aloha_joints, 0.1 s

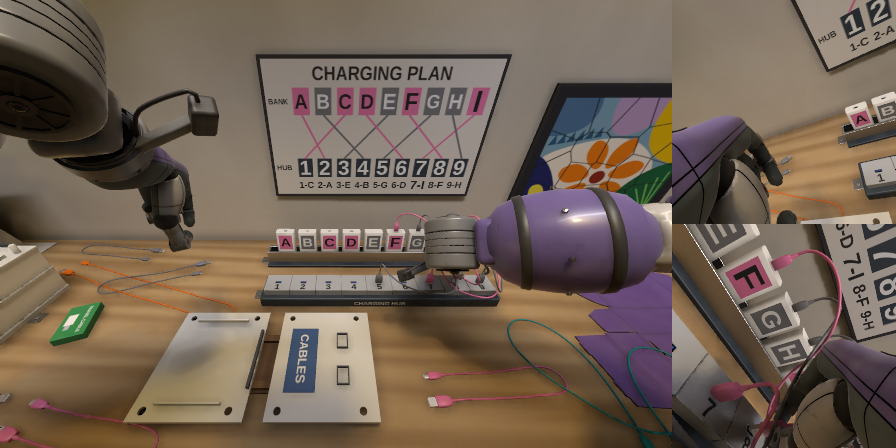R joints 134 44 -117 110 40 -87 72, 579 -262 77, 4 -54 -84, 99 -9 11, 0, tips 15 39 124, 17 57 125, 6 45 63, -11 44 55. L joints 148 56 -89 128 78 -101 90, 463 198 253, 0 0 -100, -92 -39 0, 14, tips 17 -26 106, 18 -68 107, 6 -43 74, -10 -40 66. Torso joints 341. Base. Head 0 33. Camera 200 0 442, 84 0 -54, 0 -100 0
[2.591, 0.984, -1.548, 2.235, 1.369, -1.761, 1.571, 0.15, 0.017, -0.026, 0.106, 0.018, -0.068, 0.107, 0.006, -0.043, 0.074, -0.010, -0.040, 0.066, 2.333, 0.764, -2.045, 1.924, 0.695, -1.513, 1.255, 0.00, 0.015, 0.039, 0.124, 0.017, 0.057, 0.125, 0.006, 0.045, 0.063, -0.011, 0.044, 0.055, 0.341, 0.000, 0.000, 0.000, -0.001, 0.571]

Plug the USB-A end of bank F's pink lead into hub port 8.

[2.590, 0.984, -1.548, 2.235, 1.369, -1.761, 1.570, 0.15, 0.017, -0.026, 0.106, 0.018, -0.068, 0.107, 0.006, -0.043, 0.074, -0.010, -0.041, 0.065, 2.326, 0.762, -2.046, 1.921, 0.689, -1.511, 1.259, 0.00, 0.016, 0.048, 0.121, 0.018, 0.048, 0.122, 0.006, 0.045, 0.063, -0.011, 0.044, 0.055, 0.341, 0.000, 0.000, 0.000, -0.001, 0.571]
